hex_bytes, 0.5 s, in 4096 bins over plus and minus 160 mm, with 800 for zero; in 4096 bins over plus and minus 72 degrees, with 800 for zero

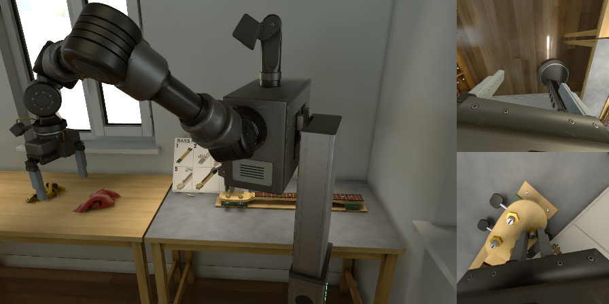R -15 825 1505, 0 100 0, -71 0 70, 21. L -402 359 706, 0 100 0, 39 0 92, 110. Base. Camera 1692, -1 38 93, 100 2 0

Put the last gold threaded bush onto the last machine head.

8008008007FA800E99FFF800800800800800800000800800800
